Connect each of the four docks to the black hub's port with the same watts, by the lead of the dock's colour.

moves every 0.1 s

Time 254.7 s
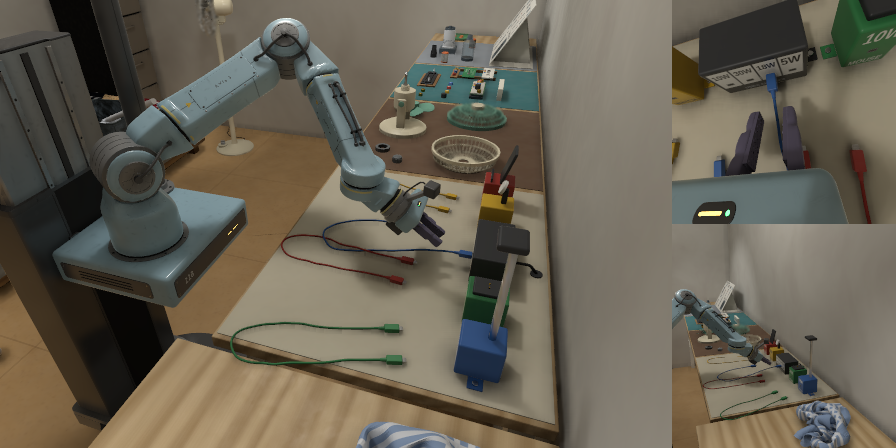C534 R547637435576559472465500406024e473559503

R452502508500504501500
R454503507500504500500
R462503505500503500500
R472502504
R484501502500501500500
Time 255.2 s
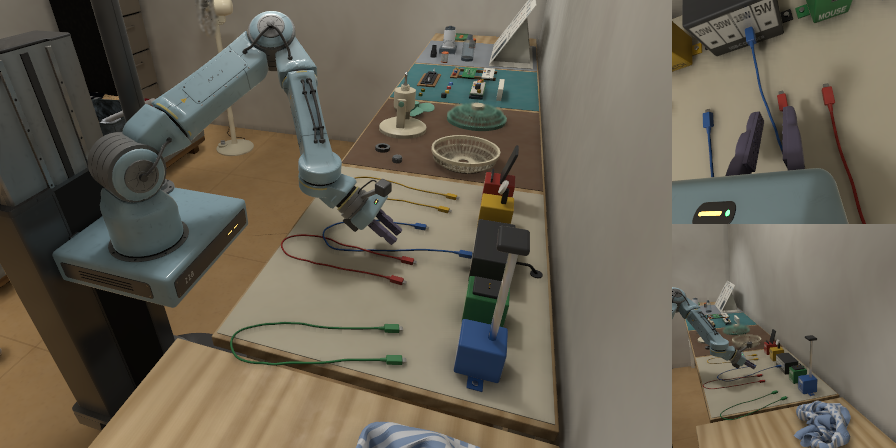C534 R528637438574559468460500408024e464557513

R492501501
R496501500
hold
hold
hold
R504506497500499501496
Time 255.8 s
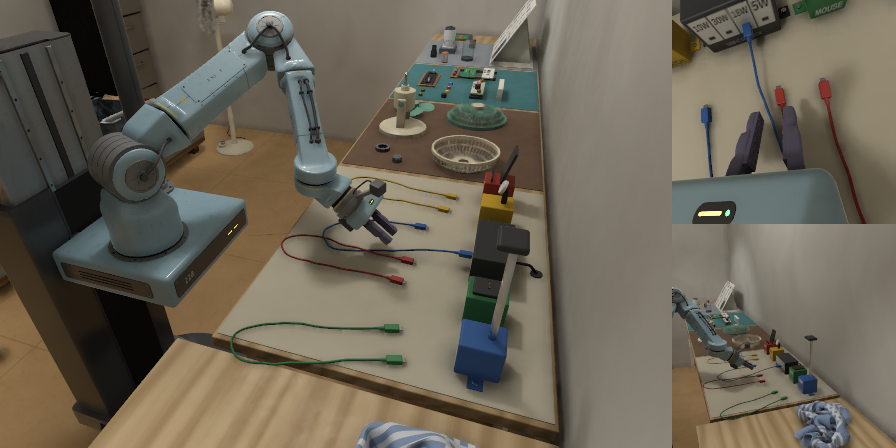C534 R525638438574559468460500408024e464557514

R510513495500498500500
R515519492500497500500
R516521492500496500500
R514518493
R510513496
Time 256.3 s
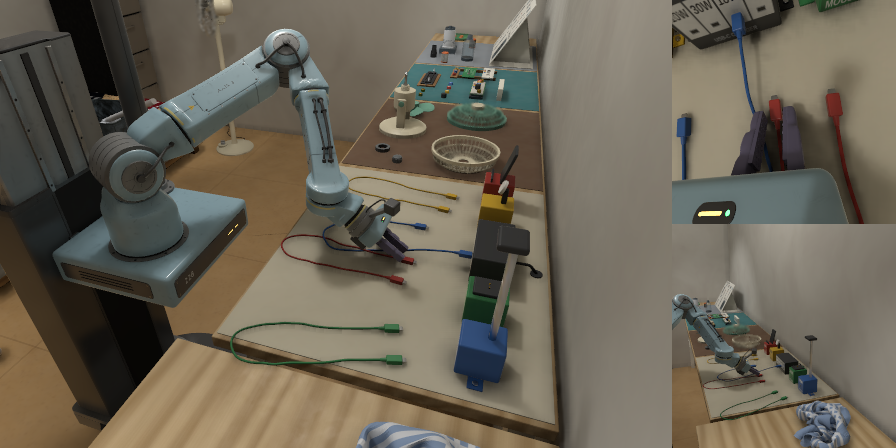C534 R532647434575559471464500407020e472566510

R506507498
R503504498
hold
hold
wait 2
R500499500500500500480
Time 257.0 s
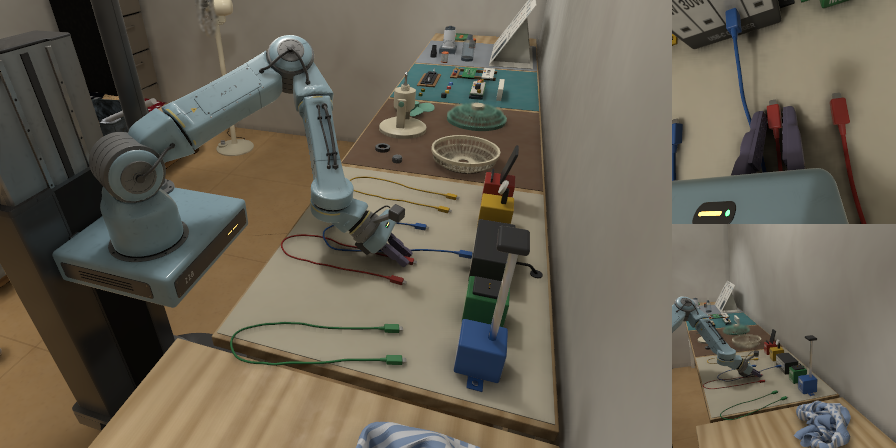C534 R534649434575559471464500407020e474568509

hold
R500500500
hold
hold
hold
